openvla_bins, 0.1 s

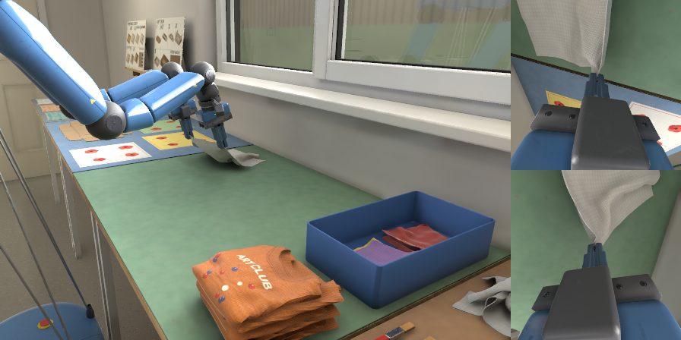R -105 -83 1280, 22 87 44, 82 -41 40, 2. L -238 -126 1456, 18 89 42, -84 37 -41, 3. Base. Camera 1209, 0 -95 -32

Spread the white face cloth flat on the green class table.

127 121 127 130 129 124 5 128 121 127 130 129 124 11 128 128 128
